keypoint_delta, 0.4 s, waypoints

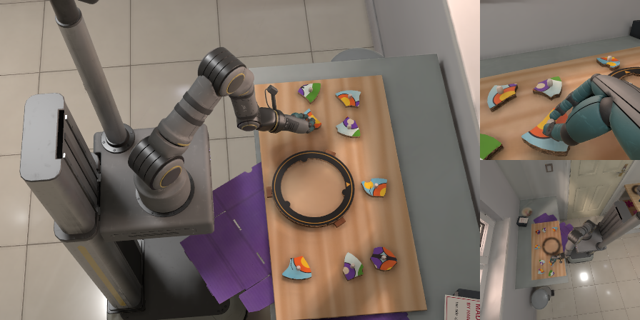R 144 1691 964, 43 67 60, 81 1 -59, 2, tips 13 27 105, 14 47 106, 5 37 59. Base. Camera 2503, -3 90 44, 100 3 0

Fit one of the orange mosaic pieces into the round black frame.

R482466493545500464530500462t500504499i501496499m500500500 B500500500
